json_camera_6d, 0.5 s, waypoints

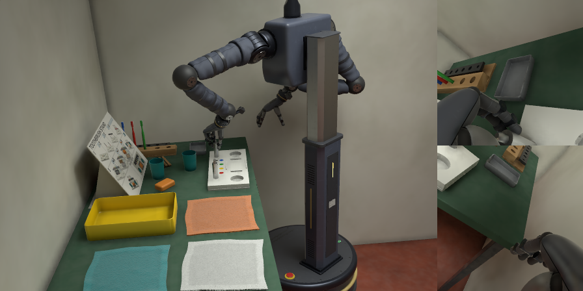R 264 -107 2380, 7 92 38, -99 4 9, 96, tips 15 -12 123, 21 106 124, 4 106 125, -13 107 122, -28 104 102. L -11 0 2168, 5 91 41, 67 27 -69, 15, tips 15 -31 125, 24 -60 125, 6 -62 125, -10 -43 56, -22 -41 51. Base. Camera 906, -7 -92 -38
{"right": {"position": [0.264, -0.107, 2.380], "rotation": [-0.068, 0.387, -0.920, -0.995, 0.041, 0.091], "gripper": 0.096, "thumb": [0.015, -0.012, 0.123], "index": [0.021, 0.106, 0.124], "middle": [0.004, 0.106, 0.125], "ring": [-0.013, 0.107, 0.122], "little": [-0.028, 0.104, 0.102]}, "left": {"position": [-0.011, 0.000, 2.168], "rotation": [0.743, -0.309, 0.594, 0.667, 0.271, -0.693], "gripper": 0.015, "thumb": [0.015, -0.031, 0.125], "index": [0.024, -0.060, 0.125], "middle": [0.006, -0.062, 0.125], "ring": [-0.010, -0.043, 0.056], "little": [-0.022, -0.041, 0.051]}, "base": [0.000, 0.000, 0.000]}

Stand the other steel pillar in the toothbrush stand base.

{"right": {"position": [0.264, -0.108, 2.380], "rotation": [-0.068, 0.387, -0.920, -0.995, 0.042, 0.091], "gripper": 0.096, "thumb": [0.015, -0.012, 0.123], "index": [0.021, 0.106, 0.124], "middle": [0.004, 0.106, 0.125], "ring": [-0.013, 0.107, 0.122], "little": [-0.028, 0.104, 0.102]}, "left": {"position": [-0.010, 0.002, 2.168], "rotation": [0.743, -0.309, 0.594, 0.667, 0.269, -0.695], "gripper": 0.029, "thumb": [0.015, -0.022, 0.124], "index": [0.024, -0.071, 0.125], "middle": [0.006, -0.071, 0.125], "ring": [-0.010, -0.042, 0.057], "little": [-0.022, -0.041, 0.052]}, "base": [0.000, 0.000, 0.000]}
